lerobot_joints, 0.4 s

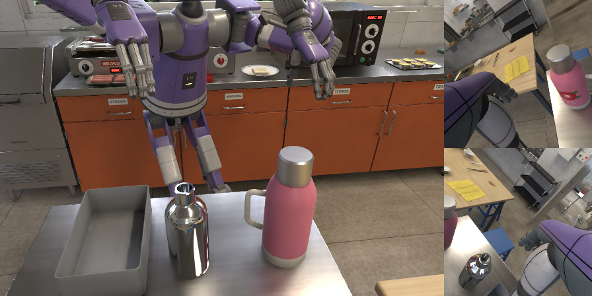R joints 14 125 29 106 105 -59 35, 503 -306 437, 0 0 -100, 100 0 0, 96, tips 15 -12 123, 21 106 124, 4 106 125, -13 107 122. L joints 101 35 -46 119 54 -112 59, 506 117 349, 0 0 -100, -100 0 0, 96, tips 15 12 123, 21 -106 124, 4 -106 125, -13 -107 122. Torso joints 411. Base. Camera 1092 -456 633, -75 42 -50, 49 87 0
{"right_j1.pos": 14.2, "right_j2.pos": 124.7, "right_j3.pos": 28.7, "right_j4.pos": 106.3, "right_j5.pos": 105.3, "right_j6.pos": -59.3, "right_j7.pos": 35.1, "right_grip.pos": 100, "right_thumb_x.pos": 14.9, "right_thumb_y.pos": -12.0, "right_thumb_z.pos": 123.1, "right_index_x.pos": 21.1, "right_index_y.pos": 105.6, "right_index_z.pos": 124.2, "right_middle_x.pos": 3.9, "right_middle_y.pos": 106.3, "right_middle_z.pos": 125.3, "right_ring_x.pos": -12.6, "right_ring_y.pos": 106.7, "right_ring_z.pos": 121.6, "left_j1.pos": 100.6, "left_j2.pos": 35.3, "left_j3.pos": -46.5, "left_j4.pos": 118.6, "left_j5.pos": 53.7, "left_j6.pos": -111.9, "left_j7.pos": 59.1, "left_grip.pos": 100, "left_thumb_x.pos": 15.1, "left_thumb_y.pos": 12.0, "left_thumb_z.pos": 123.1, "left_index_x.pos": 21.1, "left_index_y.pos": -105.7, "left_index_z.pos": 124.2, "left_middle_x.pos": 4.0, "left_middle_y.pos": -106.2, "left_middle_z.pos": 125.3, "left_ring_x.pos": -12.5, "left_ring_y.pos": -106.9, "left_ring_z.pos": 121.6, "t1.pos": 410.6, "forward.pos": 0.0, "left.pos": 0.0, "turn_left.pos": 0.0}

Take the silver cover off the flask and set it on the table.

{"right_j1.pos": 13.8, "right_j2.pos": 125.0, "right_j3.pos": 28.8, "right_j4.pos": 106.1, "right_j5.pos": 105.5, "right_j6.pos": -59.2, "right_j7.pos": 35.1, "right_grip.pos": 100, "right_thumb_x.pos": 14.9, "right_thumb_y.pos": -12.0, "right_thumb_z.pos": 123.1, "right_index_x.pos": 21.1, "right_index_y.pos": 105.6, "right_index_z.pos": 124.2, "right_middle_x.pos": 3.9, "right_middle_y.pos": 106.3, "right_middle_z.pos": 125.3, "right_ring_x.pos": -12.6, "right_ring_y.pos": 106.7, "right_ring_z.pos": 121.6, "left_j1.pos": 100.6, "left_j2.pos": 35.4, "left_j3.pos": -46.5, "left_j4.pos": 118.3, "left_j5.pos": 53.7, "left_j6.pos": -111.7, "left_j7.pos": 58.9, "left_grip.pos": 100, "left_thumb_x.pos": 15.1, "left_thumb_y.pos": 12.0, "left_thumb_z.pos": 123.1, "left_index_x.pos": 21.1, "left_index_y.pos": -105.7, "left_index_z.pos": 124.2, "left_middle_x.pos": 4.0, "left_middle_y.pos": -106.2, "left_middle_z.pos": 125.3, "left_ring_x.pos": -12.5, "left_ring_y.pos": -106.9, "left_ring_z.pos": 121.6, "t1.pos": 410.6, "forward.pos": 53.9, "left.pos": 46.3, "turn_left.pos": -7.7}
